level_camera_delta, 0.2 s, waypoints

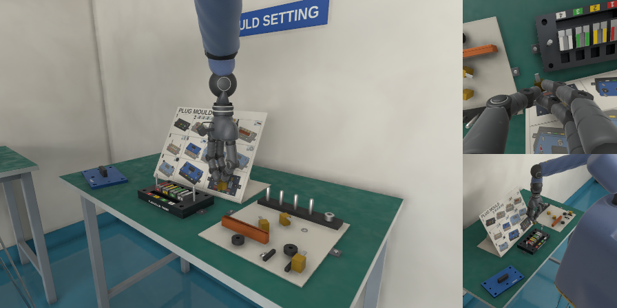R -25 263 756, -1 100 1, -59 -1 81, 0, tips 0 -9 176, 15 12 179, -15 4 175. Base. Camera 1136, 0 26 97, 100 1 0

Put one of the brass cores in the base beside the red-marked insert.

R444496527499500499500t500510495i500488495m500498499 B500501500
